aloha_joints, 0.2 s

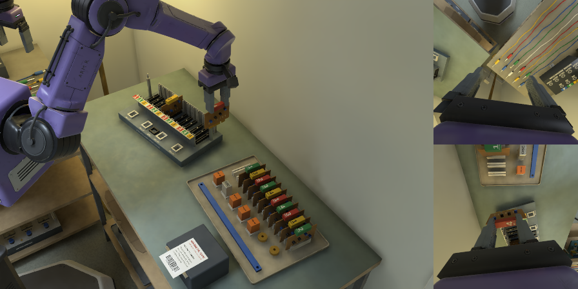R joints 149 9 -26 94 25 -64 -76, 490 -453 209, 0 -1 -100, -88 48 0, 43. L joints 137 53 56 114 85 103 -160, 443 217 266, 0 0 -100, 0 100 0, 94. Torso joints 744. Base. Camera -435 -858 1018, 66 29 -69, 40 -91 0
[2.393, 0.922, 0.975, 1.988, 1.476, 1.792, -2.799, 1.00, 2.596, 0.157, -0.457, 1.638, 0.429, -1.109, -1.319, 0.45, 0.744, 0.000, 0.000, 0.000]

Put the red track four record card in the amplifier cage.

[2.393, 0.921, 0.976, 1.987, 1.477, 1.791, -2.799, 1.00, 2.592, 0.064, -0.350, 1.604, 0.472, -1.177, -1.250, 0.32, 0.743, 0.000, 0.000, 0.000]
